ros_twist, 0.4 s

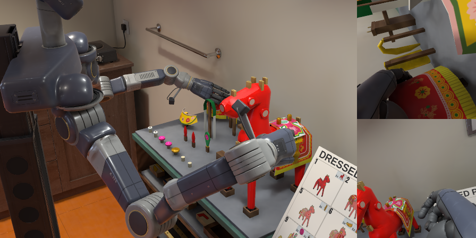R 502 -381 339, 3 86 -51, 99 4 13, 20, tips 17 23 106, 17 72 107, 6 44 74, -10 40 66, -21 39 60. L 644 430 98, 84 27 -47, -30 95 1, 96, tips 16 21 118, 21 -117 117, 4 -110 123, -13 -115 117, -28 -106 101. Base. Camera 134 -1200 832, 18 88 -44, 98 -21 -4

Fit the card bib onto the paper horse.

right_twist: {linear: {x: 0.000, y: 0.000, z: 0.000}, angular: {x: 0.00, y: 0.00, z: 0.00}}
right_gripper: {position: 0.020}
right_thumb: {thumb_x: 0.000, thumb_y: 0.000, thumb_z: 0.000}
right_index: {index_x: 0.000, index_y: 0.000, index_z: 0.000}
right_middle: {middle_x: 0.000, middle_y: 0.000, middle_z: 0.000}
right_ring: {ring_x: 0.000, ring_y: 0.000, ring_z: 0.000}
right_little: {little_x: 0.000, little_y: 0.000, little_z: 0.000}
left_twist: {linear: {x: -0.002, y: -0.003, z: 0.045}, angular: {x: 0.00, y: 0.00, z: 0.00}}
left_gripper: {position: 0.096}
left_thumb: {thumb_x: -0.003, thumb_y: 0.001, thumb_z: -0.001}
left_index: {index_x: 0.000, index_y: 0.007, index_z: 0.004}
left_middle: {middle_x: 0.001, middle_y: 0.006, middle_z: 0.002}
left_ring: {ring_x: 0.000, ring_y: 0.003, ring_z: 0.001}
left_little: {little_x: 0.000, little_y: 0.004, little_z: 0.003}
cmd_vel: {linear: {x: 0.000, y: 0.000}, angular: {z: 0.000}}
